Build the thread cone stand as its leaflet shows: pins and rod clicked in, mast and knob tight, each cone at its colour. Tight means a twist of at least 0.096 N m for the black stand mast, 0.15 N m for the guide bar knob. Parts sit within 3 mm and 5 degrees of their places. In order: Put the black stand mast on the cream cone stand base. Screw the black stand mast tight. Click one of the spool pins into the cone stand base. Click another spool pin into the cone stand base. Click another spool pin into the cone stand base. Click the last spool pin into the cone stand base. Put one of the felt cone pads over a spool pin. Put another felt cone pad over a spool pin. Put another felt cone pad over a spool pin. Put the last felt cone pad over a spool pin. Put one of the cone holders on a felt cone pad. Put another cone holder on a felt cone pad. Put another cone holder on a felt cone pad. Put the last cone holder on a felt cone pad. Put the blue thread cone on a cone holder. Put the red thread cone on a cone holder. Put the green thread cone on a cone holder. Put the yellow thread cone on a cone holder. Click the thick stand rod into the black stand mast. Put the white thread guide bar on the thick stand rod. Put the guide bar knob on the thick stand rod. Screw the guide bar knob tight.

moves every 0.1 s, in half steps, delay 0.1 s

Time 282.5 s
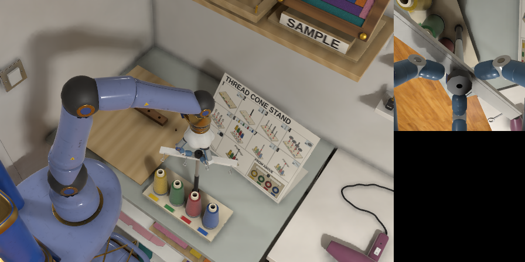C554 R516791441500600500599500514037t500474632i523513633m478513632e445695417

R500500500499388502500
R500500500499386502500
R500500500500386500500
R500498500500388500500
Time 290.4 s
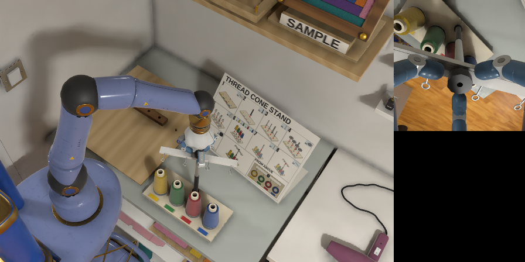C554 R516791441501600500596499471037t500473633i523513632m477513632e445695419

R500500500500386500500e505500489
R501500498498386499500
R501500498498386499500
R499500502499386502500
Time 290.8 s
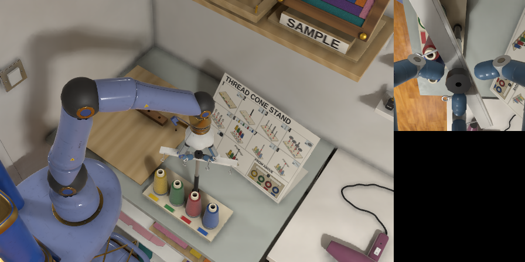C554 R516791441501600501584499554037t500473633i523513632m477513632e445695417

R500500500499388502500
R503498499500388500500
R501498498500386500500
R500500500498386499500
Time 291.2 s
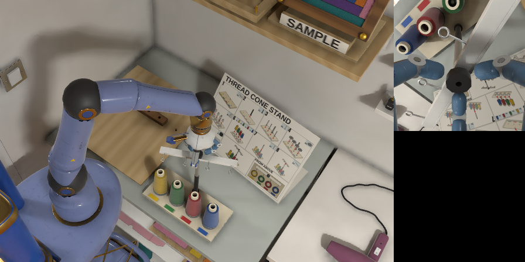C554 R516791441499600501515499599037t500473633i523513632m477513632e446695416

R500500500498386499500
R500500500500388500500
R500500500500388500500
R500500500498390499500
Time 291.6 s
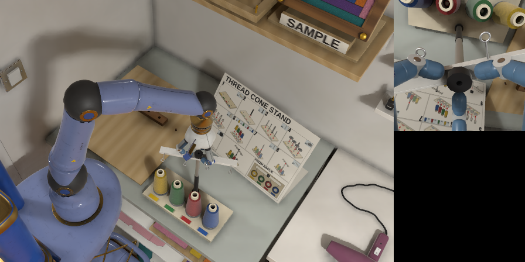C554 R516791441499600500443499582037t500473633i523513632m477513632e447695415

R500500500498406499500
R500500500500430500500e505502489
R501500498500462500500
hold
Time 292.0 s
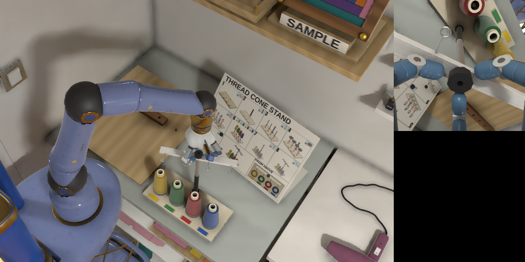C554 R516791441499600499402499522037t500473633i523513632m477513632e448695414

R499498502500498500500
hold
hold
Rt500504500i498499500m502499500
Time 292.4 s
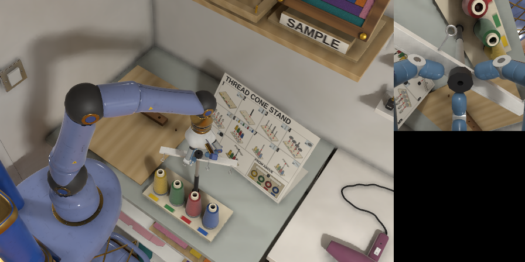C554 R516790441499600499401499510037t500473633i523513632m477513632e448696413

Rt500506500i496498500m504498500
Ri496498500m504498500
Rt500504500i496498500m504498500
Rt500503500i496498500m504498500
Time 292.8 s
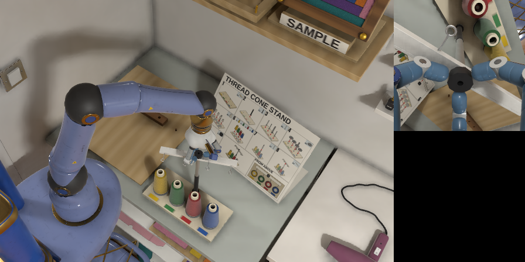C554 R516791441499600499401499511028t500479633i520511632m480511632e448696413

Rt500503500i496498500m504498500
Rt500499500i499500500m501500500
Rt500503497i494497496m505497496
Rt500507494i489493492m511494492
Rt500511493i485491489m515492489
R500500500500504500500t500509494m514492491
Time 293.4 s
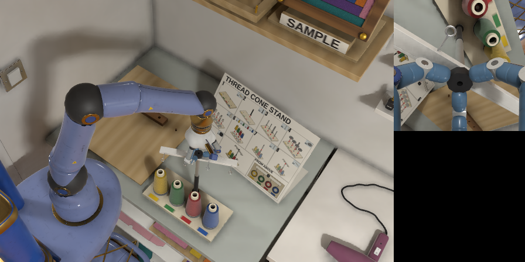C554 R516791441499600499401499511023t500481632i517510632m483510632e448696413

R500498500500518500500t500506497i490495494m509495495
R500498500500538500500
R500498500500568500500
R500500500500594500500m510494494
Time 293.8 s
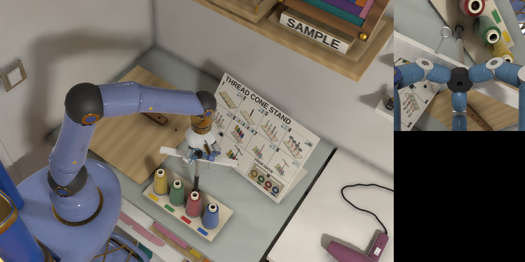C554 R516791441499600499403499525022t500481632i517509632m484509632e448696413

R500500500498606499500t500507495i488494492m511493492
R500498500498610499500t500509495i486493491m513493491
R500498500500610500500m513492491
R500498500500610500500
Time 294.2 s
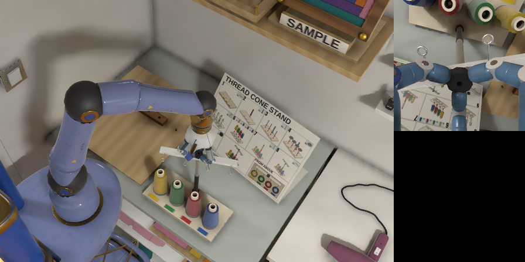C554 R516791441499600499438500579022t500481632i517509632m483509632e447695415

R500498500498608499500
R500500500498608499500
R500500500501610498500
R500498500501610498500
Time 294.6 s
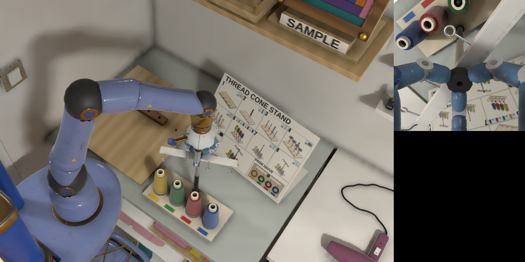C554 R516791441499600499526502597022t500481632i517509632m483509632e447695416

R500498500500608500500
R502500501500608500500
R500500500500610500500
R500498500498610499500
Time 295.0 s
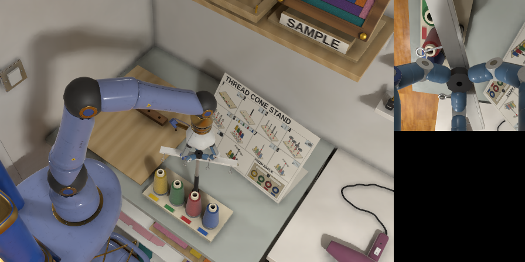C554 R516791441499600499588501547022t500481632i517509632m483509632e446695418

R500498500498608499500
R500500500501608498500
R500500500501610498500
R502498501498610499500
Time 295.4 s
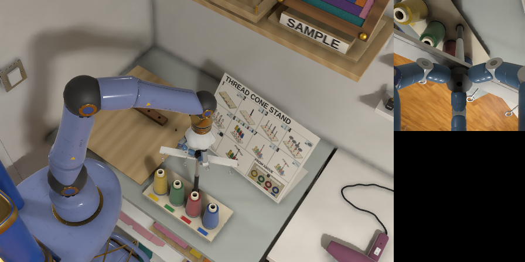C554 R516791441499600499594501467022t500481632i517509632m483509632e446695419

R502500501498608499500
R500500500501608498500
R500498500501610498500
R500498500498610499500e501500498
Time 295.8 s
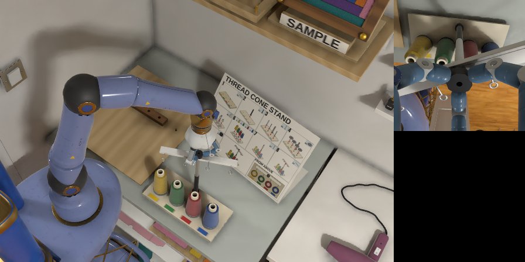C554 R516791441499600499540500408022t500481632i517509632m483509632e445695420

R500500500498608499500
R500500500500608500500
R500500500500610500500
R502500501498606499500
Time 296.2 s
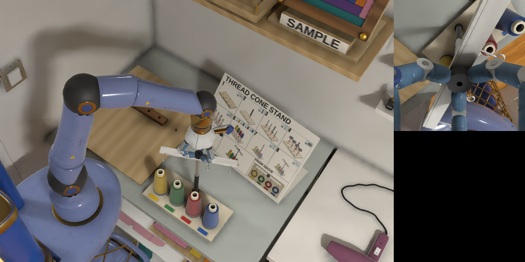C554 R516791441499600499470499405022t500481632i517509632m483509632e446695421

R500500500498580499500
R500500500500552500500
R500500500500526500500
Rt500507496i488493492m512494492
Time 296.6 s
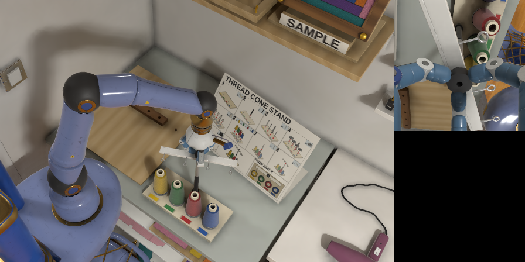C554 R516791441499600499415498448022t500481632i517510632m483509632e445695422

Rt500505497i491495494m510495494
R500498500500500500500
Rt500504498i493496496m507496496
R500500500500494500500t500502500i497498499m503499499
R500500500500486500500t500499500i500501500m499500500
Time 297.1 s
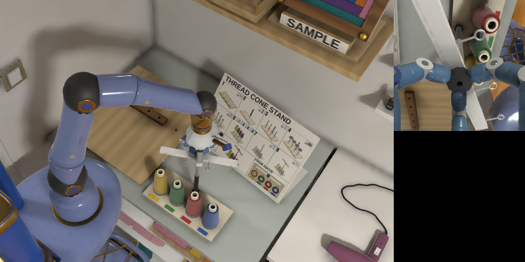C554 R516791441499600499413498451023t500481632i517509632m483509632e445695422

R500500500498468499500i501501500m499501500
R502500501498446499500t500498500i501501500m499501500
R500500500500418500500t500498500i502500500m499501500
R500500500500396500500t500495500i504502500m496503500
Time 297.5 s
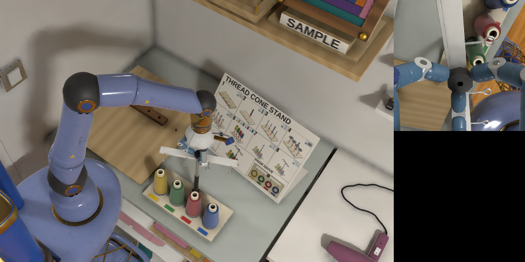C554 R516791441499600498427498431026t500479632i518511633m481510632e445695421

R500500500498388499500i505502500m496503500
R500498500498388499500i503502500
R500498500500386500500t500498500
R501500498500386500500
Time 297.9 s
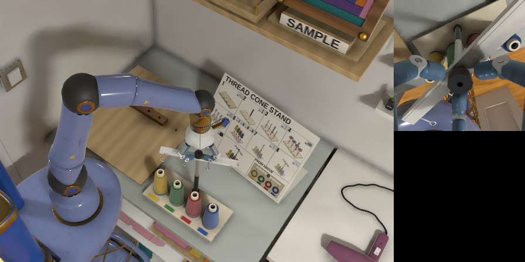C554 R516791441501600498500498400036t500475632i523513633m478513632e445695420

R501500498497388501500
R500500500497388501500
R500500500498386499500
R500500500500386500500
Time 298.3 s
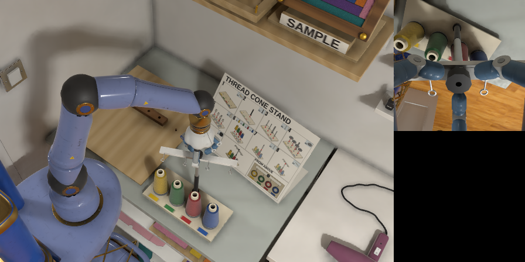C554 R516791441502600499582498442037t500473632i523513633m477513633e445695419

R498500499497388501500
R500500500497388501500
R500500500497386501500
R501500498499386502500
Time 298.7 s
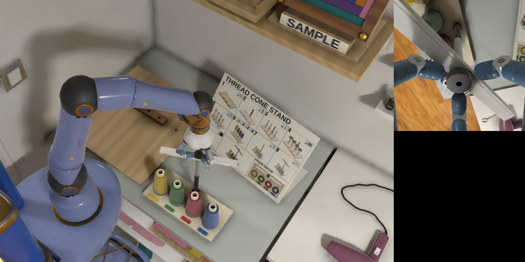C554 R516791441502600500597498524037t500473632i523513633m477513633e444695418

R500500500499386502500
R500498500498388499500
R500498500498388499500e505500489
R501500498497386501500
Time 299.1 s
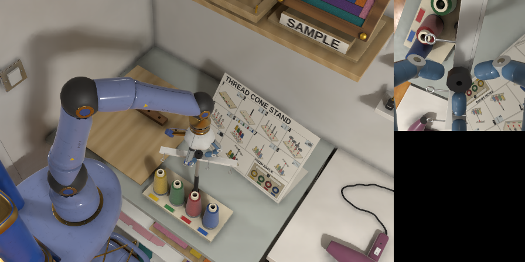C554 R516791441502600501555498584037t500473632i523513633m477513633e445695417

R501500498497386501500
R499500502497386501500
R500500500497388501500
R500500500497388501500
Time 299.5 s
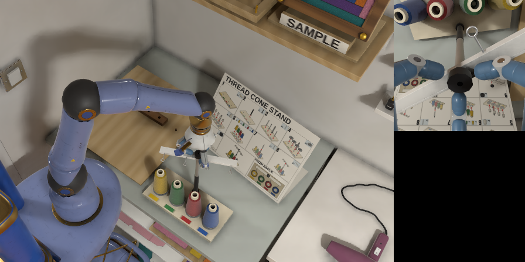C554 R516791440500600500462500593037t500473632i523513633m477513633e446695415

R500498500500388500500
R500498500500390500500
R500500500498408499500
R500500500497430501500
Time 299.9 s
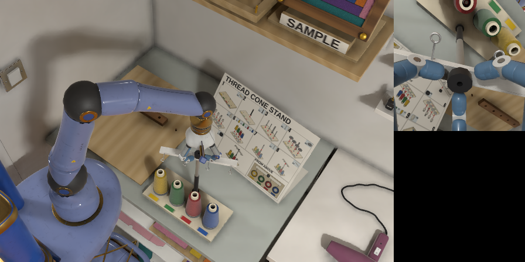C554 R516791440500600500407500536037t500473632i523513633m477513633e447695415

R500500500499460502500
R500500500500486500500
R500500500
hold
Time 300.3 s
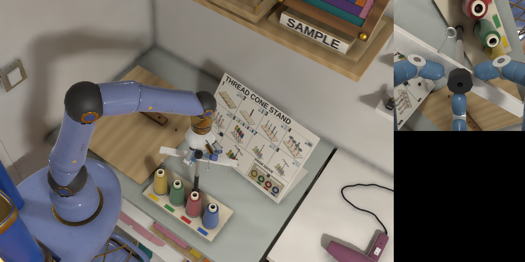C554 R516791440499600499401500511037t500473632i523513633m477513633e447695414

Rt500504500i498498500m502499500
Rt500506500i496497500m504498500
Ri496497500m504498500
Rt500503500i495498500m504498500
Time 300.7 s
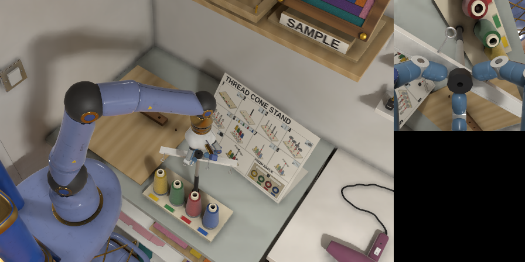C554 R516791440499600499401500511030t500478632i520511633m479512633e447695414

Rt500502500i495498500m504498500
Rt500502500i495498500m504498500
Rt500500501i500500499m500501500
Rt500502498i494497496m506497496
Rt500507495i488493492m512493492
Rt500510493i484491489m516491489
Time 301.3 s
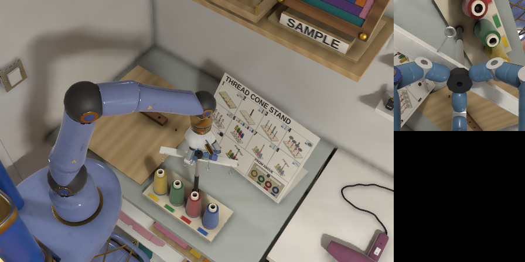C554 R516791440499600499401500511025t500480633i517510633m482511633e447695414

R500498500500504500500
R500498500500518500500t500509495i486492490m514492490
R500498500500538500500
R500498500500568500500
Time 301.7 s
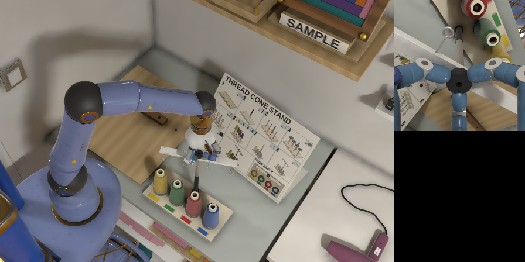C554 R516791440499600499401500517022t500481631i516509632m483510632e447695414

R501498498501594498500
R500498500501606498500
R502498501500610500500
R502498501500610500500
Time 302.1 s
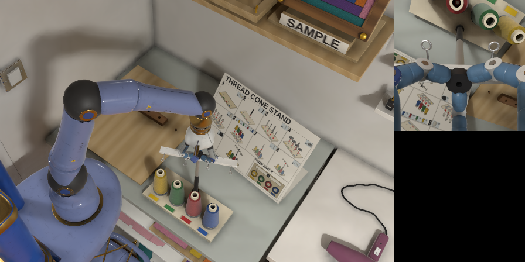C554 R516791440500600499431500572022t500481632i516509632m483510632e446695415

R500498500500608500500
R501498498501608498500
R503498499501610498500
R503498499500610500500
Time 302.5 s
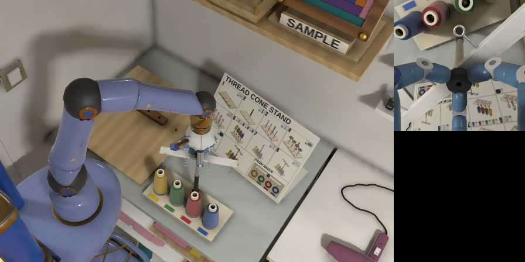C554 R516791440499600499496501600022t500481632i517509632m483510632e446695417

R503500499500608500500
R501498498501608498500
R501498498501610498500i485494490m513491490
R501500498500610500500e501500498
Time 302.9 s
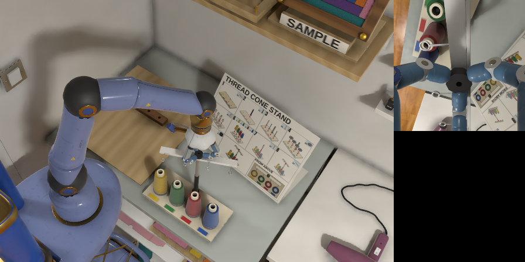C554 R516791440500600499577501564022t500481632i517508632m483510632e446695418

R500500500500608500500
R501498498501608498500
R501498498501610498500
R501498498500610500500
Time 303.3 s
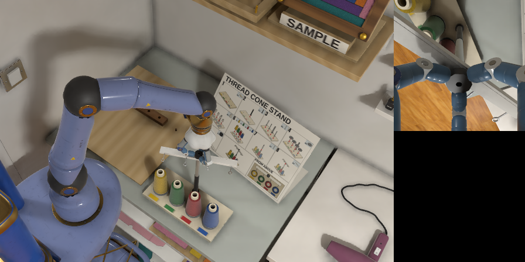C554 R516791440499600499599501487022t500481632i516509632m483510632e446695418

R500498500498608499500
R500500500498608499500
R500500500501610498500
R500498500501610498500
